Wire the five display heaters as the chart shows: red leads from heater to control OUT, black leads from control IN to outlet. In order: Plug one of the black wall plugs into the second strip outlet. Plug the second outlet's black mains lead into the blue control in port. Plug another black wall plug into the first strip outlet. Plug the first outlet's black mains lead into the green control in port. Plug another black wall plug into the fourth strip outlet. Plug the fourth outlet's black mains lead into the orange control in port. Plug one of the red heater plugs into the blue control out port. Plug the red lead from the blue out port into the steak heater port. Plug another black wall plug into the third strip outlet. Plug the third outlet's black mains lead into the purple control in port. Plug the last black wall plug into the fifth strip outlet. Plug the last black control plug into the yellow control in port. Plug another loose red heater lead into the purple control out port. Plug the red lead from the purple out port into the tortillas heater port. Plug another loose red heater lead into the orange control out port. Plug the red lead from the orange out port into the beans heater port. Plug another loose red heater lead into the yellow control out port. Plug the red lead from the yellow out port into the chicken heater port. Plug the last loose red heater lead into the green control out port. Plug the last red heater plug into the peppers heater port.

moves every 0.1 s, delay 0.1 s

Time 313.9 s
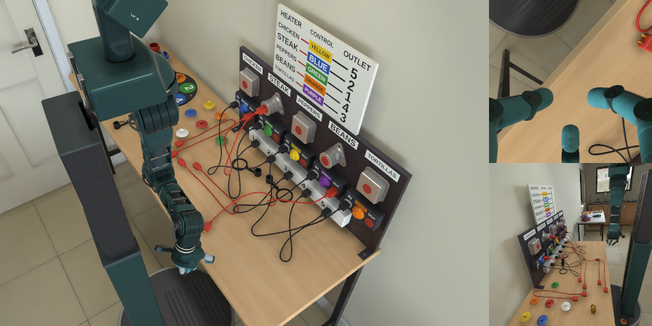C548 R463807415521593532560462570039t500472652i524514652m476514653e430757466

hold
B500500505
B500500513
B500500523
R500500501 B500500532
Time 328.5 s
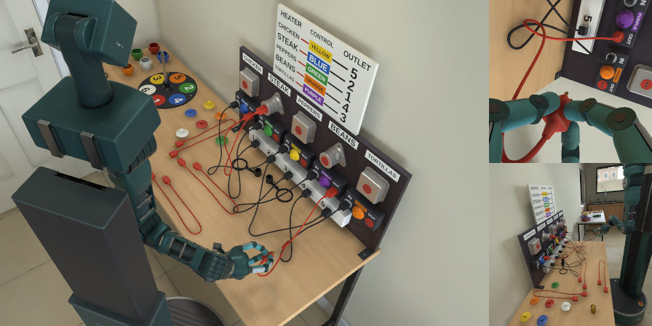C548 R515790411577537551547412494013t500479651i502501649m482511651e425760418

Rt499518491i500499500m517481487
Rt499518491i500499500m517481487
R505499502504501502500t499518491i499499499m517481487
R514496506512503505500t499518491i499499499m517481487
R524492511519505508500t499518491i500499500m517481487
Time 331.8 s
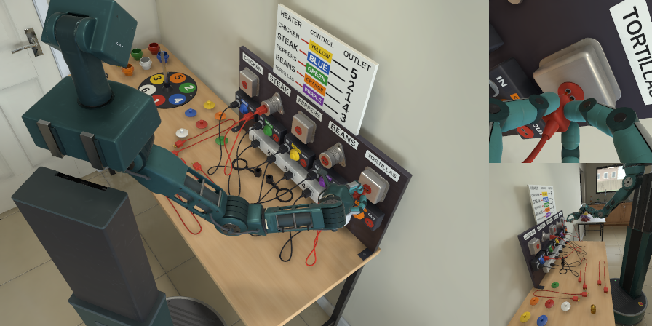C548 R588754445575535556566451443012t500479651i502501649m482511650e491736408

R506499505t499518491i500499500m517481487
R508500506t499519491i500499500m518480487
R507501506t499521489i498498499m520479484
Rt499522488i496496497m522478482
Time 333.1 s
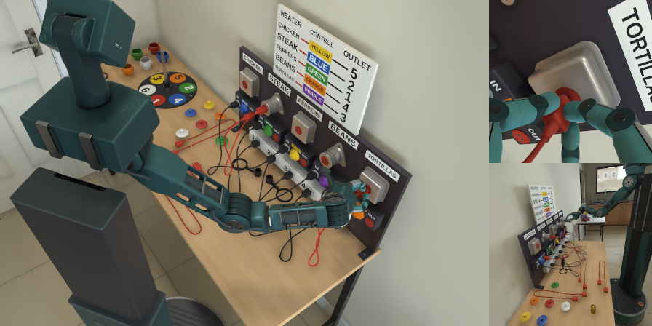C548 R590754446575535556566450443014t500478651i501501649m481511650e493734409

Rt500499500i502501500m499501500
Rt500498500i503502500m499501500
Rt500497500i503502500m498501500
hold
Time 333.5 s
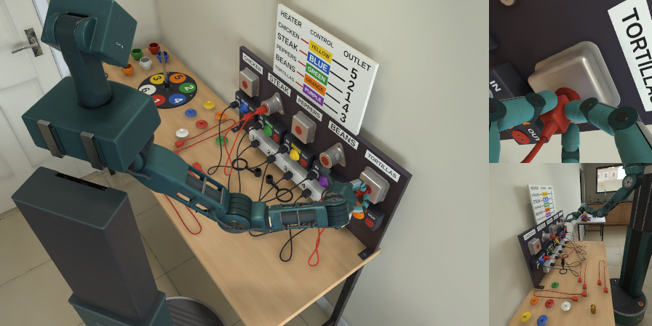C548 R590754446575535556566451443018t500476651i503502649m479512651e493734409

Rt500500499
Rt500500501i508504502m499501501
R498501499i514508503
R492504495500502502500i516509502m500500501
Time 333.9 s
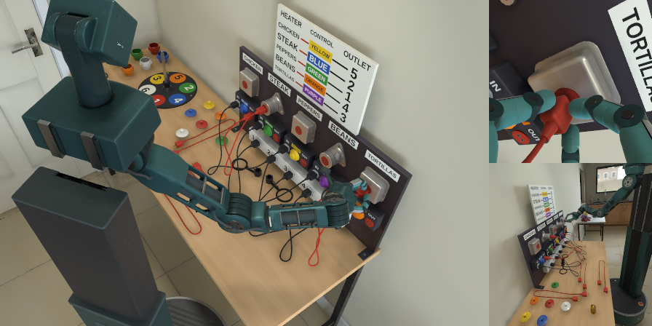C548 R590754446575535556566451443027t500474652i511506651m477513651e493734408

R487506491500503503500i511507502m500500501
R485506489500503504500
R488504491500502503500t500501501i501501501m501499501
Rt500502500i496498499m503498499
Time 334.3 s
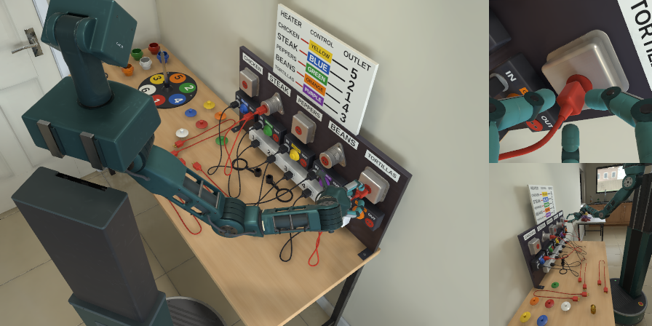C548 R585757442575538553566454441035t500474652i522513652m477513652e489738408

R499502500t500501500i499500500m501500500
R501501501t500502500i499499500m501499500
Rt500507500i495497500m505497500
Rt500510500i492495500m510495500
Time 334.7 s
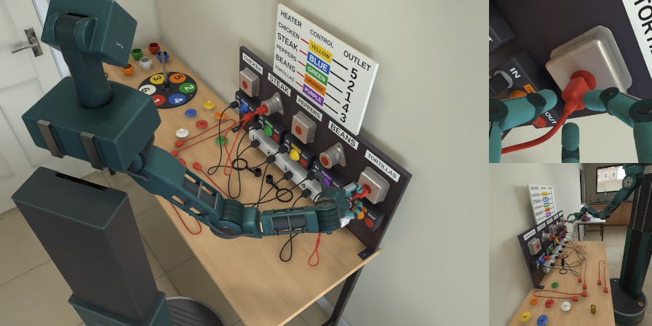C548 R585757442575539553566454440028t500478652i519511652m480512652e488739407

Rt500503499i496498499m504498499
Rt500501500i499500500m501500500
Rt500503500i498499500m503498500
Rt500503499i497498499m503498499
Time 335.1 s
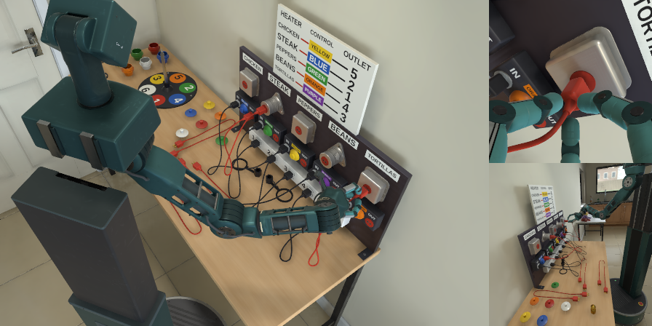C548 R585757442575538553566454440017t500483652i515508652m485509652e488738407

Rt500501500i500500501m500500501
Ri501500500m499500500
Rt500503499i496498498m504498498
Rt500499500i499500500m501500500
Rt500502499i497498499m503498499
Rt500505498i494496497m506497497
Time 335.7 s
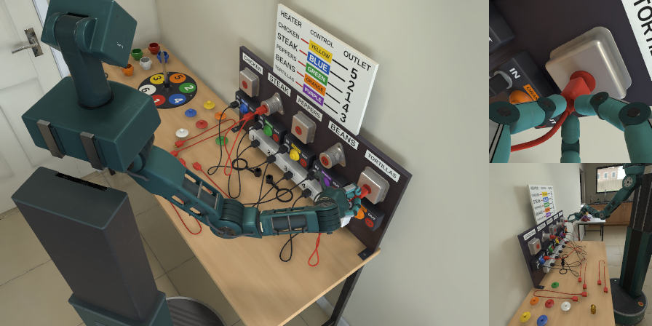C548 R585757442575538553566454440011t500486651i511507651m488507651e488738407

Rt500507497i491495495m509495495
Rt500505498i494497497m506496497
R504499503
R509498507t500503499i499499500m504498498
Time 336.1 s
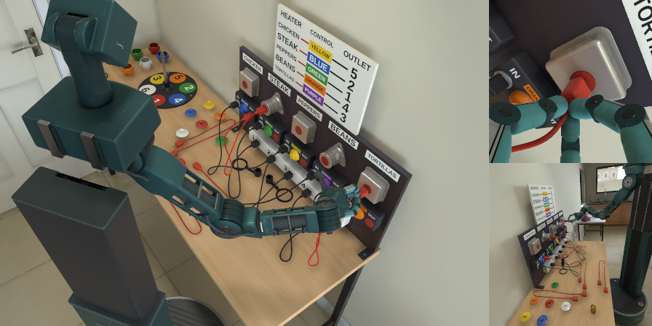C548 R585757442575539553566454440004t500488651i507504649m490506650e488738407

R512497510t500504498i498499499m505497497
R512498511t500505498i497499499m507496497
R513500511t500506497i497498499m508495496
R514500512t500505498i499500500m506496498
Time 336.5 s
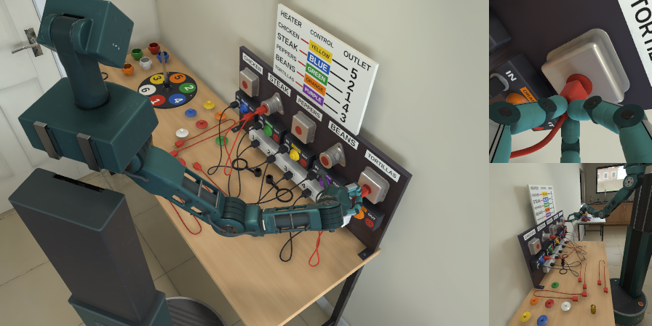C548 R586756443575539553566454440004t500487651i505503648m489506650e491736408

R514500513t500503499i501501501m504497499
R513500512
hold
R510499510
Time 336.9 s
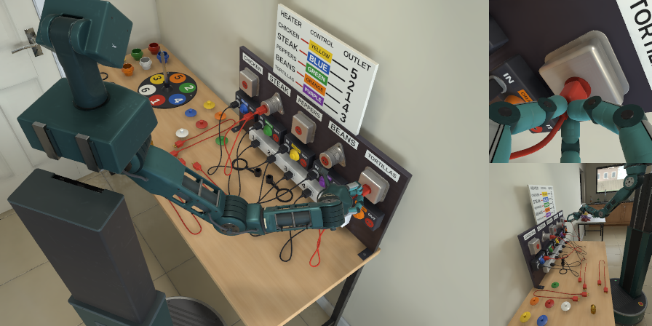C548 R587756444575539553566454440004t500487651i505503648m489506650e491736409

R509499508500499499500
R507500506
R506501506
R506501506t500504498m506497498
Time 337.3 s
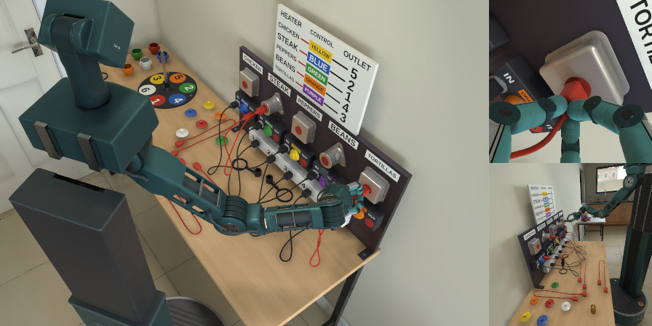C548 R587756444575540553566454440004t500487651i505503648m489506650e491736408

Rt500505498i499499500m507496498
Rt500506497i498499499m508496497
R506500506t500505498m507496497
R503500503500500500500t500502499i499499499m503498499
R498498500t500499500i501500500m499500500
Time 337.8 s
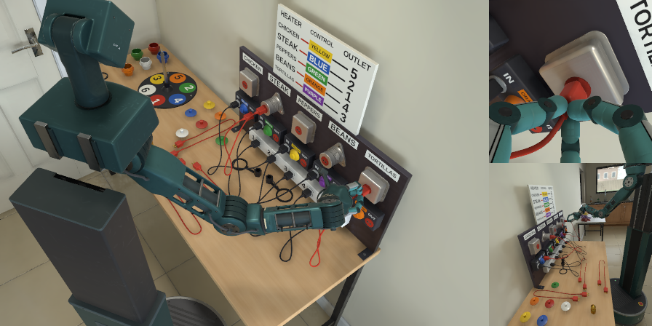C548 R587756444575539553566454440004t500487651i505503648m489506650e491736408

R494492497
R490486494t500498500i503502501m499501500
R487481491t500497500m498501499
R486479490t500491501i512507503m492505501
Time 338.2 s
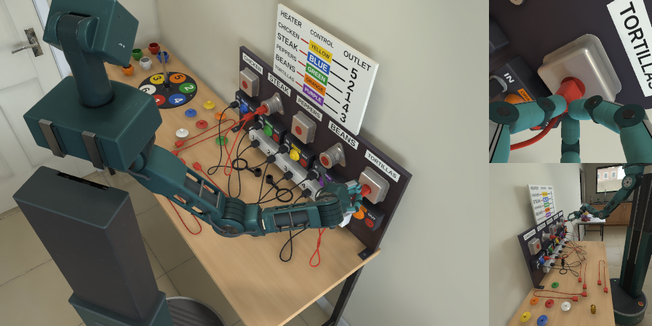C548 R584751442575539553566454440008t500485651i507504648m487507650e489738407

R490485493t500488501i516509503m488507502
Rt500490501i514508503m491505502
Rm495503501
Rt500497500i504502501
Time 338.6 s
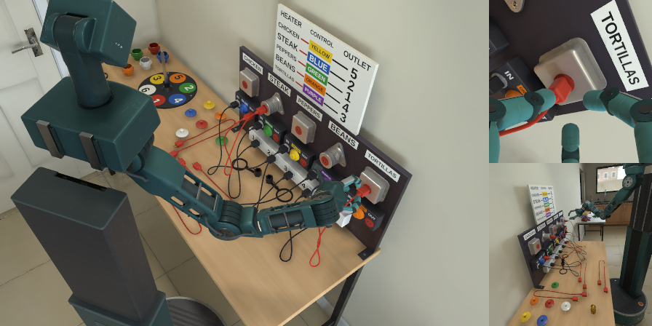C548 R581747440575539553566454440036t500473652i522513652m477513652e488739406

R499499501t500499500
R489496509502498501500i502501500
R476494520505494502500m499501500
R465496531508492504500
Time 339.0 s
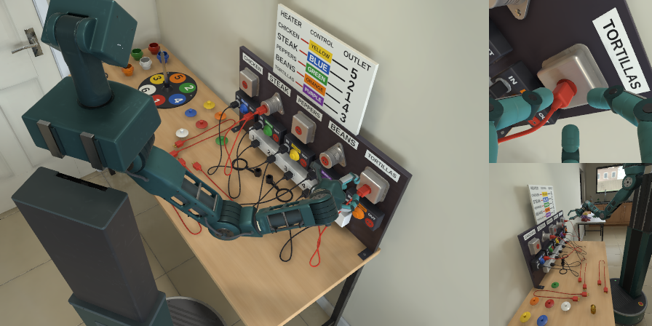C548 R576746444572539557569457441039t500472652i524514652m476514652e486741407

R458500537509491507500
R454505540510491510500
R454510539510492512500
R454514537510493513500
